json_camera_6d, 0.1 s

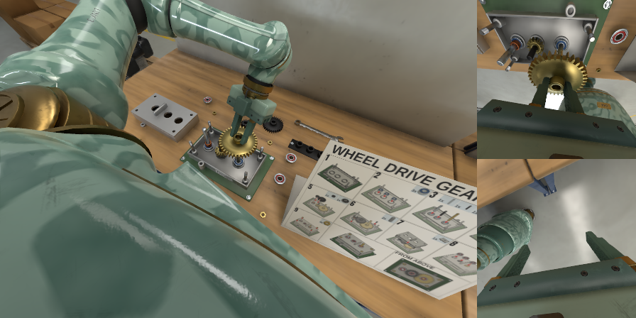R 445 511 176, 1 50 86, 77 55 -32, 110. L 2 -65 448, -30 73 62, 73 59 -34, 29. Base. Head 40 60. Camera 536, 0 -50 -87
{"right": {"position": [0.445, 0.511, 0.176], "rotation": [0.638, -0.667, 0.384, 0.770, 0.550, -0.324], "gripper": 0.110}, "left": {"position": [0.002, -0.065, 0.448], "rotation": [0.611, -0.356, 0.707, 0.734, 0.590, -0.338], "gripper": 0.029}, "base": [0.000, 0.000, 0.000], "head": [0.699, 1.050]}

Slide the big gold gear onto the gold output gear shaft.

{"right": {"position": [0.445, 0.512, 0.176], "rotation": [0.638, -0.668, 0.384, 0.770, 0.550, -0.324], "gripper": 0.110}, "left": {"position": [0.003, -0.065, 0.448], "rotation": [0.610, -0.353, 0.709, 0.734, 0.590, -0.337], "gripper": 0.000}, "base": [0.000, 0.000, 0.000], "head": [0.698, 1.049]}
